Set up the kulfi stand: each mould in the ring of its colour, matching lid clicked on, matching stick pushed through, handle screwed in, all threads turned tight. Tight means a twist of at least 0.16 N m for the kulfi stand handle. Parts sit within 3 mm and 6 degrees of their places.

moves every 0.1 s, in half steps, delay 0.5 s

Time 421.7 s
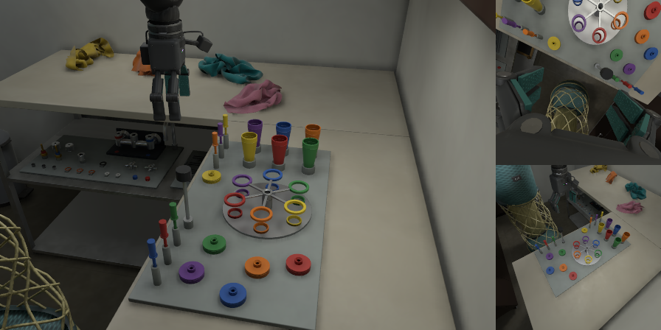C531 R463588454500600501498501400112e397449393

hold
B500500504
B500500516
B500500531
R499500506 B500500545
B500500557
R500500503 B500500566
R500500503 B500500570
B500500570
B500500568
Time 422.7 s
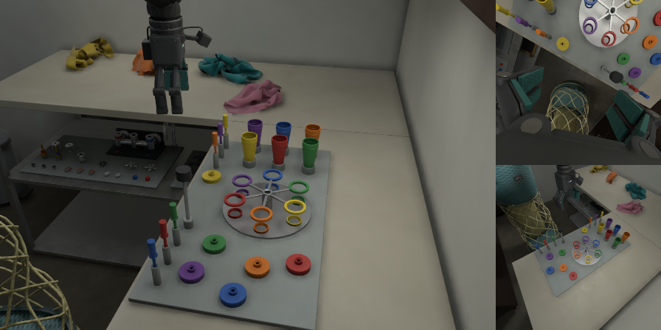C531 R461588467500600501506501400112e400449401

B500500560
B500500549
B500500537
R500500497 B500500522
R502500496
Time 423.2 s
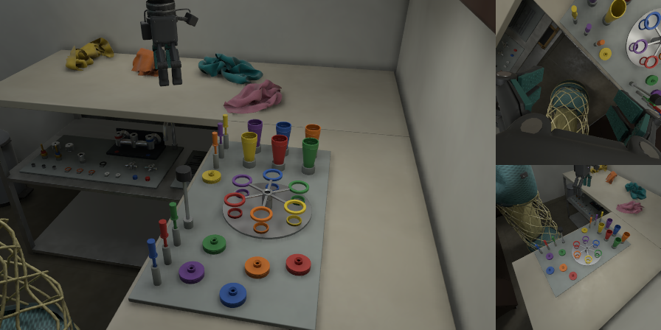C531 R449588507500600500532500405112e407449428

R502498496
hold
hold
hold
R514500499500500500460
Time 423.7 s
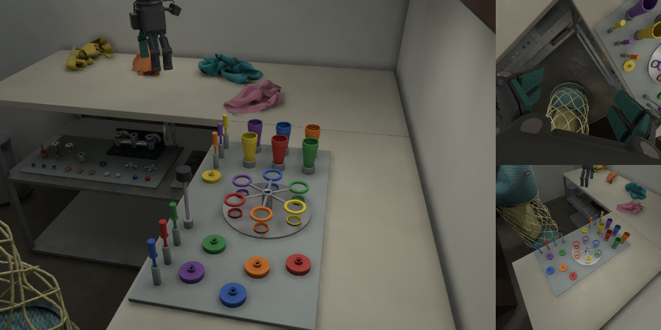C531 R440588524500600500543500410112e408449440

R535504496500498500460
R562518495500496500460
R585532494500496500460
R599540493500494500483
R602542491500494500500e571554493
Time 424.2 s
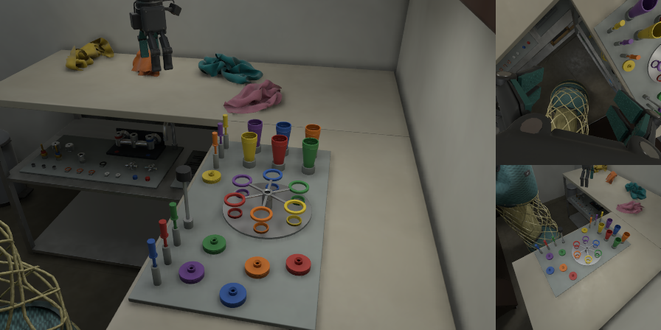C531 R442588523500600500542500409111e409449439

R601544492500492500500
R601544492502492499500
R601546492502492499500
R602546494500492497500
R601548492499494498500
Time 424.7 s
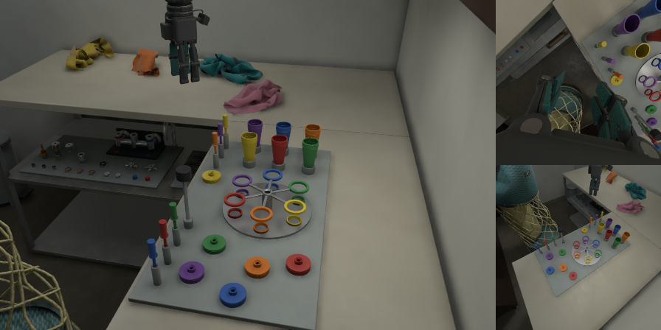C531 R464596521499600500547501411057e424460439

R596548493500494500500e554572498
R580546495e547566499
R560544496500498497500e535554503
R532538498e519534508
R508532501
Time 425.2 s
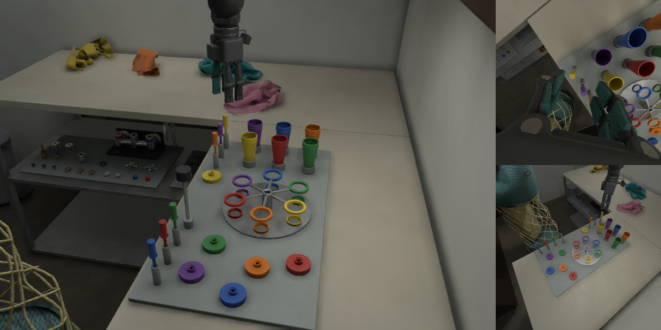C531 R492609519498600500553501415057e441478439

R498516504
hold
hold
hold
hold
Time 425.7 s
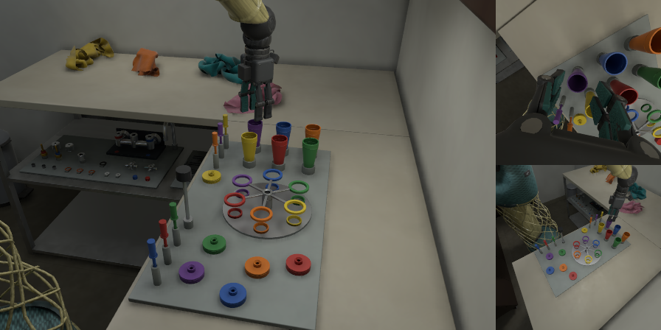C531 R506620518499600500554501416057e449491440

R499518498
R497536500502500499500
R497540500
R500530500500500500460
R500518500500500500460
R498508501500500500460
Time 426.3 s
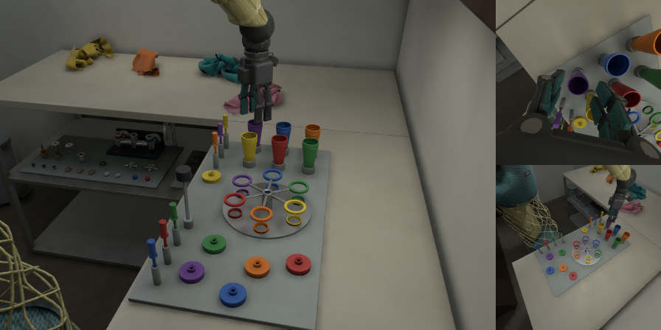C531 R506622519499600500554501416057e449492440

R498502501500500500460
hold
hold
hold
hold
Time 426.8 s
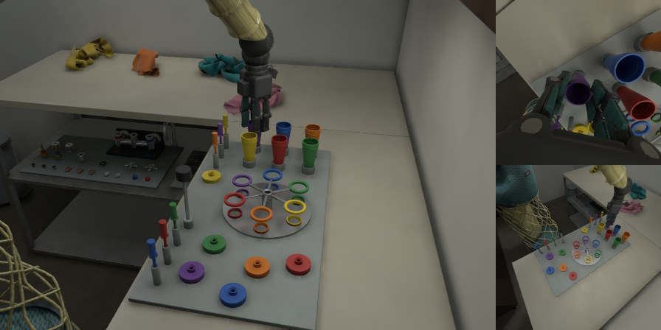C531 R505629519499600501554501416039e451495442

R500482500
R500458500
R499428498
R496412495e482452471
R495412478
R494426457
R490446432
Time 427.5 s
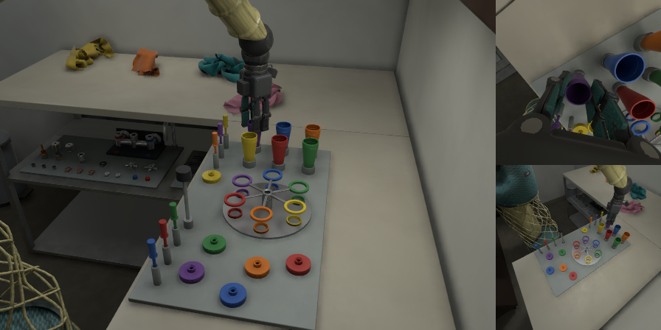C531 R506627519500600501554501416039e450493441

R485468413
R485486403e489464422
R485500400e492472422
R482510397e493476427
R482514400e494480431
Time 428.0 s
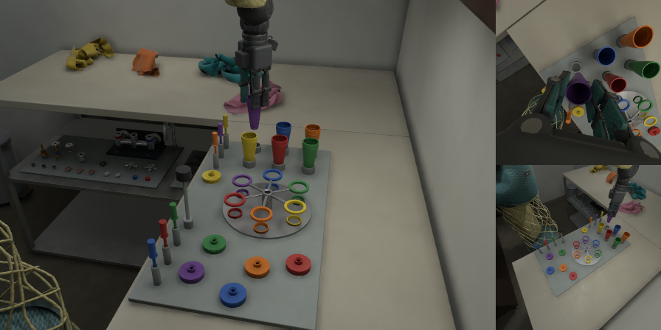C531 R504605509500600501554501416039e444478429

R483520401
R485524407
R488526423
R489528437
R493528462
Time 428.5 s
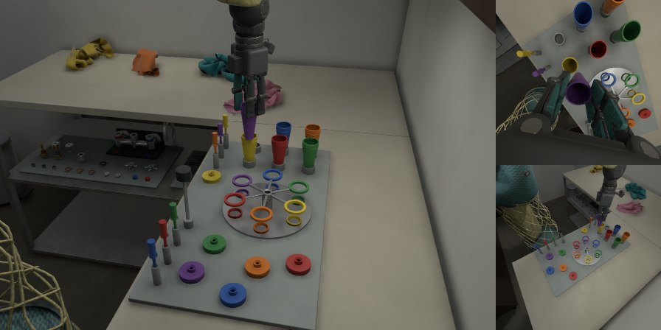C531 R501605485500600501554501416039e442470409

R497524487
hold
hold
hold
R498500501
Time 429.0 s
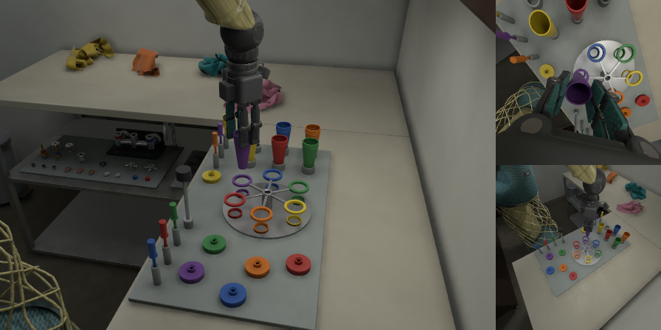C531 R498612463500600501554501416039e442469398

hold
hold
hold
hold
R500514503
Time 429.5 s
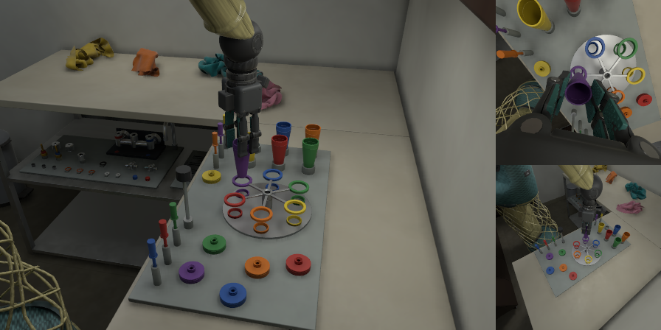C531 R498614462500600500554501416039e443470398

R500532503
R501546502e521526511
R501548502
R499542498
R498528501
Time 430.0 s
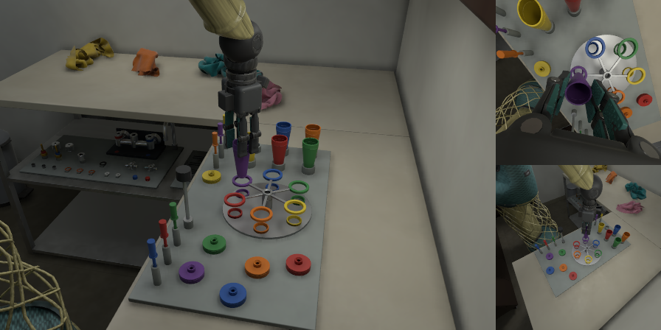C531 R497617463499600500554501416039e443471399

R498516501
R500510500500500500518
hold
hold
hold
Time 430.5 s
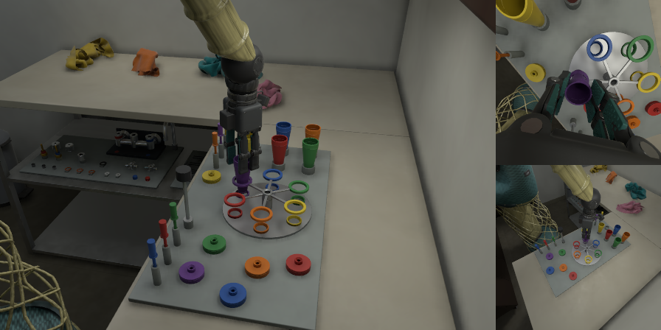C531 R498627463499600500554501416039e448477403

hold
hold
R498500501
hold
hold
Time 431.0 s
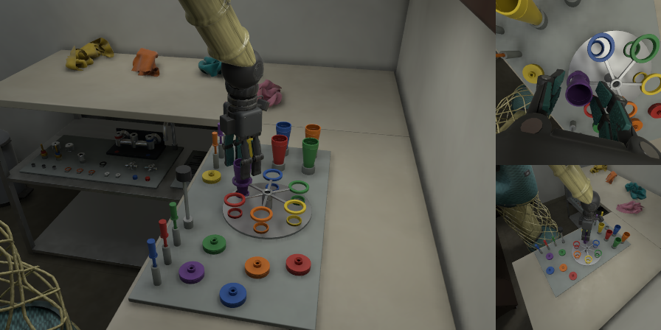C531 R498628463499600500554501416057e449478403

hold
R498482501
R498462504
R502454522
R505458545
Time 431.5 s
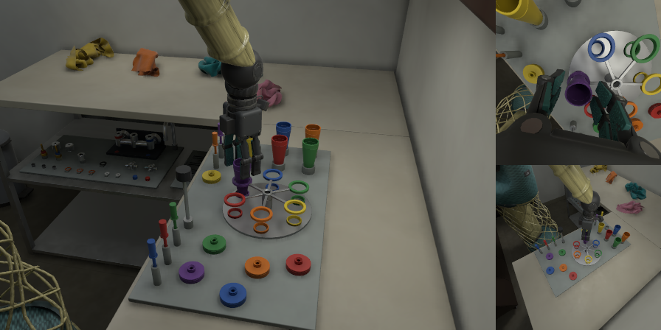C531 R498628463499600500554501416057e448477403

R510470574e498502537
R513484594e506514556
R514494601e508522568
R514496601e509524569
R511504588e508526562
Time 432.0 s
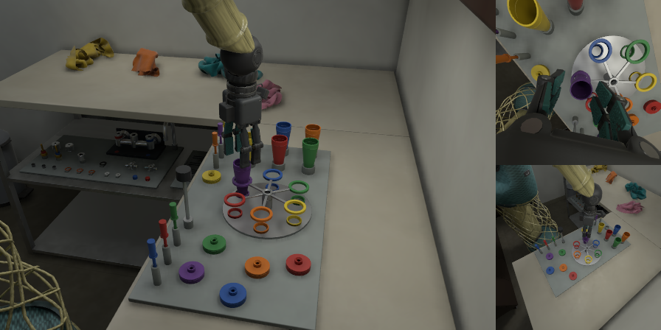C531 R498620468500600501554501416057e446474404

R507512571e508526552
R503520543e508522532
R504520518e507514515
R500514503e504508505
hold
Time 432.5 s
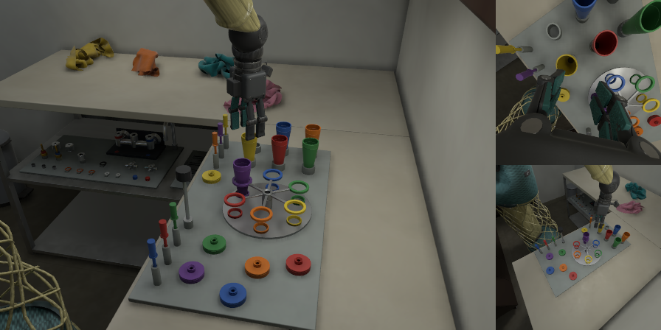C531 R501618495499600500554501416057e447479421

hold
hold
hold
hold
hold
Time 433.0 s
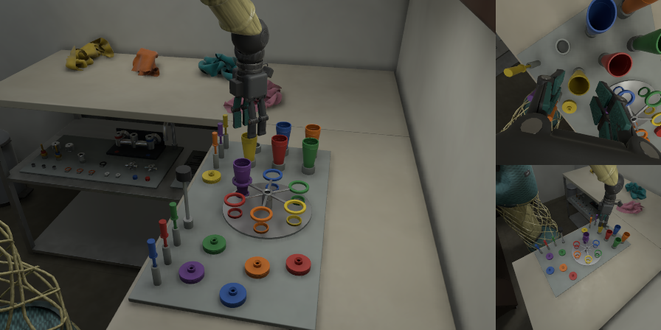C531 R501622499499600500554501416057e449483427

R500498497
hold
hold
R500500503
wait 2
R500516500
R500532500
